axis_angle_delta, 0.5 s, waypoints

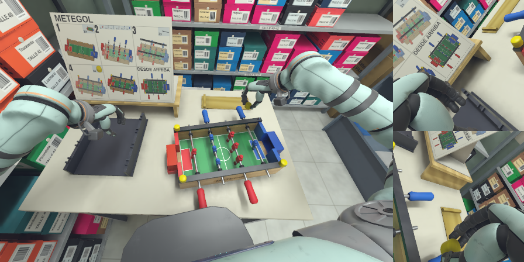R 469 -288 169, 0 1 -100, 87 50 1, 16, tips 13 26 105, 18 55 106, 4 54 106. L 444 163 171, 0 -1 -100, -91 41 -1, 34, tips 13 -16 105, 18 -63 106, 3 -63 105. Base. Head -12 49. Camera 126 -16 553, 56 -13 -82, -20 -98 2

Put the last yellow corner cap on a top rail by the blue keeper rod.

right position: -1.5 -6.4 -3.6; rotation: -0.05 0.01 -1.00 11.2; gripper: 0.1; thumb: 0.0 0.8 -0.2; index: 0.0 -0.6 -0.2; middle: 0.0 -0.2 -0.1
left position: 0.0 0.0 0.0; rotation: -0.07 0.28 0.96 0.7; gripper: 3.4; thumb: 0.0 0.0 0.0; index: 0.0 0.0 0.0; middle: 0.0 0.0 0.0
base: 0.0 0.0 0.0
head: -0.3 0.0
